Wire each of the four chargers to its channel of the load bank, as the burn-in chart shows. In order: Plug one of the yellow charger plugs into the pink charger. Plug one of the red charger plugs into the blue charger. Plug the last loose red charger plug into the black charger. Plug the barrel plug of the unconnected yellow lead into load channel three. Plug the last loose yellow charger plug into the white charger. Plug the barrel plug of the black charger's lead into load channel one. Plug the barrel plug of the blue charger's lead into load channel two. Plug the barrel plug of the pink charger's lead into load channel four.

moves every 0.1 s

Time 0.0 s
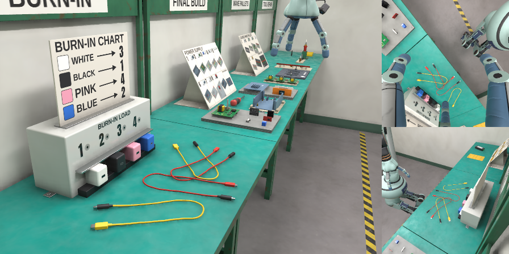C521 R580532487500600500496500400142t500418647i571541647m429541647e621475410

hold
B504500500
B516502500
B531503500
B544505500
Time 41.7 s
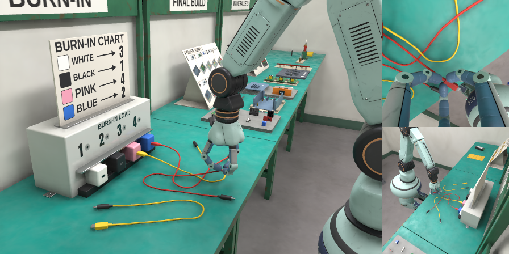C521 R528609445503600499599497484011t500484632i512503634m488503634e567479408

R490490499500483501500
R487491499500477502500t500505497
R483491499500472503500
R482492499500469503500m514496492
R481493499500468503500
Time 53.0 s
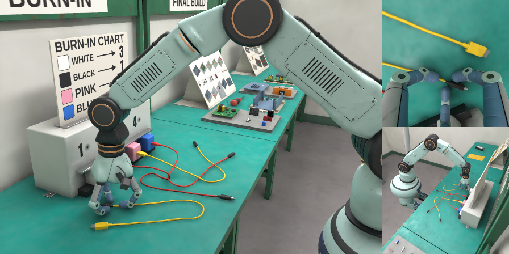C521 R458620416497600500400497499028t500479631i520512632m481511632e530507404

R499505500
R499506500
Rt500498502i496498500m504498500
R499505500i496498501m504498501
Ri496498500m504498500
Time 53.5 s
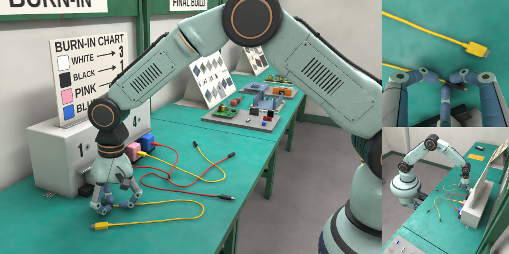C521 R458620416497600500400497499020t500478629i514508632m486508632e529507404

R499504500i496498500m504497500
R499503500i498499500m504497500
R500502500t500500502i499499499m501499499
R500501500t500503501i495497497m504498497
Rt500505500i492496495m507497495
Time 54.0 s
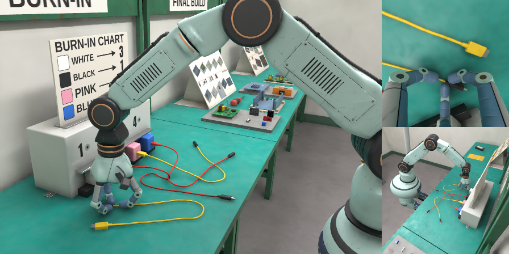C521 R458620416497600500400497499015t500478630i512506632m489505632e530507404

R499500500t500506499i491495494m508496494
R498498500t500504500i495498498m505498497
R499496500t500503500m505498498
R500492500m504499499
R500489500m505498498
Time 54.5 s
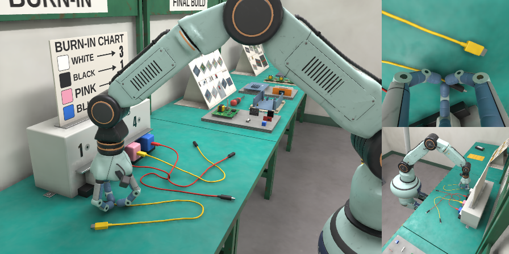C521 R458618416497600500400497499008t500483631i509503631m492504631e530506404

R500487500t500502500i495499498
R500487500
R500489500m505499498
R500492500t500501500m506498497
R500495500i494499497
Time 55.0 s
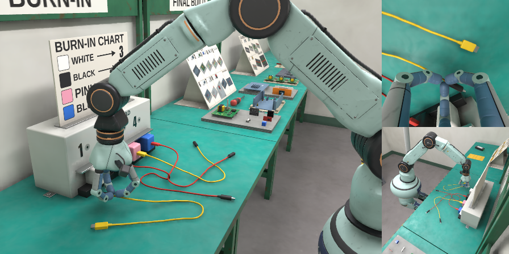C521 R458612416497600500400497499006t500485631i509503632m492503632e533503404

Rt500501500
hold
Rm506499497
Ri494499497
hold
Rt500501500
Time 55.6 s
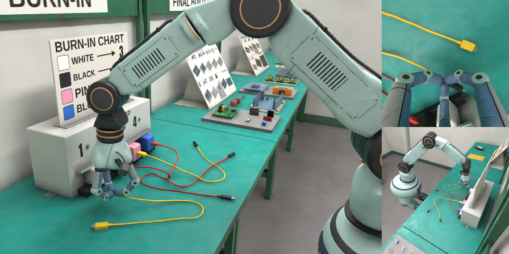C521 R458612416497600500400497499005t500486631i509502632m492502632e533503404

Rm507499497
Ri493499497
Rm507498497
hold
Rt500501500i493499496m507498496
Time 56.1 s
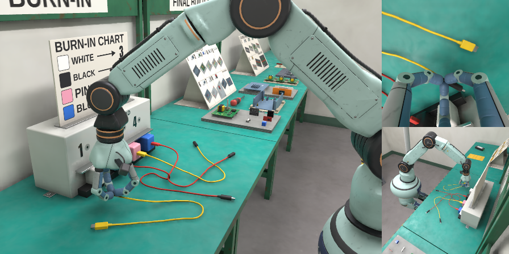C521 R458612416497600500400497499004t500487630i509502633m492502633e533503404

Ri492499496
R500496500
R500492501i492499496m508498496
R500485502
R501479503500501500500
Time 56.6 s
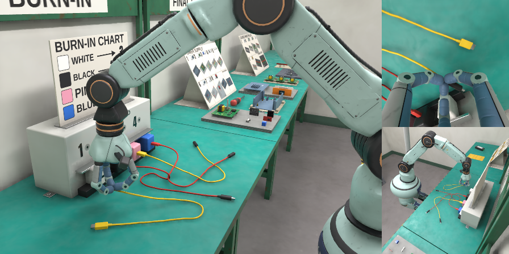C521 R458607416497600500400497499003t500488630i508501634m492501634e534501404

R504473508500503499500t500501500i492499495
R507468516500504498500
R510468525500506497500
R514471534500509496500
R517479539500511496500
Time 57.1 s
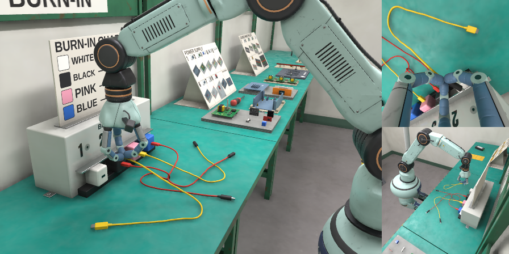C521 R463592427500600500400500509003t500488630i509501634m493501634e540496407

R518487542500512495500
R517493543499512495500
R517498544499512495500
R518501543499512495500
R518503541499512495500
